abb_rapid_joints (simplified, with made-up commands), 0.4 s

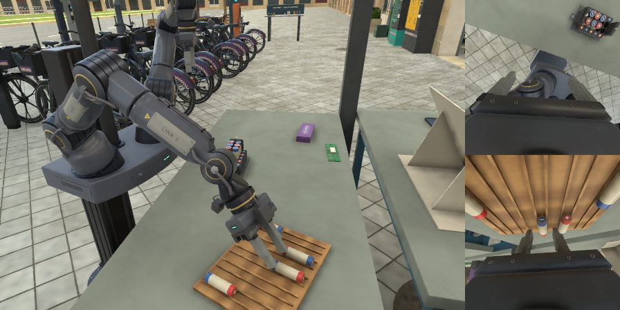R joints 0 56 -6 68 -40 21 31, 737 -250 51, 61 -7 -79, 11 99 0, 40. L joints -52 -28 -13 113 -22 107 66, 200 241 323, 0 0 -100, 48 -88 0, 110. Torso joints 519. Base. Camera 895 -699 529, -44 78 -45, 88 47 -4
T_ROB_R: MoveAbsJ [-0.2,55.9,-6.2,67.6,-40.3,21.1,31.2], v10, fine, tool0;
T_ROB_R: g_MoveTo 40.0;
T_ROB_L: MoveAbsJ [-52.1,-28.4,-12.7,113.4,-21.7,106.8,66.1], v10, fine, tool0;
T_ROB_L: g_MoveTo 110.0;
Set_torso [518.9];
Set_base [0.0,0.0,0.0];

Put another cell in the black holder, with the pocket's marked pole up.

T_ROB_R: MoveAbsJ [-0.4,56.4,-6.7,67.6,-40.4,20.5,31.7], v10, fine, tool0;
